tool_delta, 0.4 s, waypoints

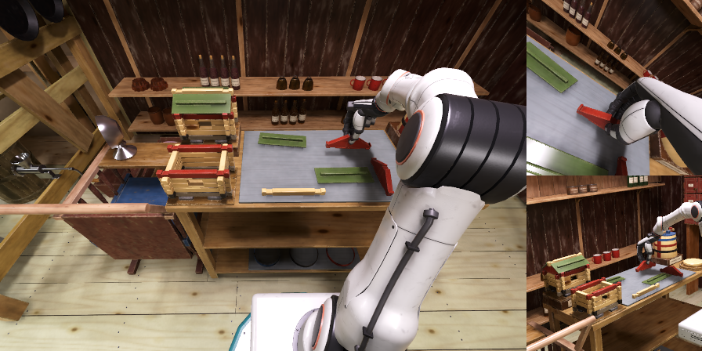R 340 530 681, 0 100 1, 2 -1 100, 13, tips 22 49 176, 34 83 178, 9 83 178, -14 60 80, -31 60 73. Base. Camera 634, 0 74 67, 100 0 0

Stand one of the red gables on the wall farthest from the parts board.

R636463462500500470487t501519493i498492497m499490496r500501499l500500500 B500500500
